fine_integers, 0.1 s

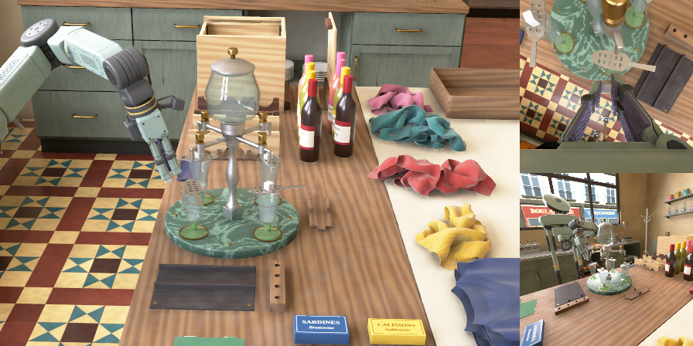R 625 85 187, 29 15 -95, 43 -90 -1, 16. Base. Camera 832 -1401 858, 0 91 -42, 100 1 2
62471,8472,18687,-29442,-6709,-4905,1563,0,0,0

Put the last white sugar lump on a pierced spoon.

64308,7034,18087,-28439,-8900,-5390,1382,4,-5,0
